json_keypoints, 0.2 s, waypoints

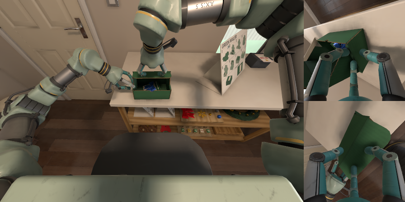R 504 0 208, 45 1 -89, -89 -1 -45, 61, tips 0 -39 147, 34 18 146, -34 18 146. L 532 119 86, 18 -61 -77, -19 75 -64, 30, tips 0 23 147, 20 -11 146, -18 -13 146. Base. Head 0 52. Camera 99 1 487, 62 0 -79, 0 -100 0
{"right": {"points": [449.0, -0.8, 315.0, 539.4, 0.9, 226.4, 467.6, -0.1, 189.7], "thumb": [0.0, -38.9, 146.8], "index": [33.6, 17.8, 145.9], "middle": [-33.7, 17.7, 146.0]}, "left": {"points": [510.8, 192.4, 178.0, 527.1, 137.3, 69.7, 536.5, 100.1, 101.5], "thumb": [0.0, 23.2, 147.1], "index": [20.0, -11.4, 146.4], "middle": [-18.3, -13.2, 145.8]}, "base": [0.0, 0.0, 0.000], "head": [-0.001, 0.901]}

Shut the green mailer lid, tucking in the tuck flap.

{"right": {"points": [444.4, -0.7, 273.3, 542.7, 1.0, 193.1, 472.8, -0.1, 149.6], "index": [33.7, 20.8, 147.0], "middle": [-33.8, 19.9, 146.5]}, "left": {"points": [512.8, 191.3, 173.2, 526.9, 136.8, 64.2, 536.9, 98.6, 96.5], "thumb": [0.0, 23.1, 147.0], "index": [19.0, -11.2, 146.1], "middle": [-22.5, -9.5, 147.5]}, "base": [0.1, 0.0, 0.000], "head": [0.000, 0.900]}
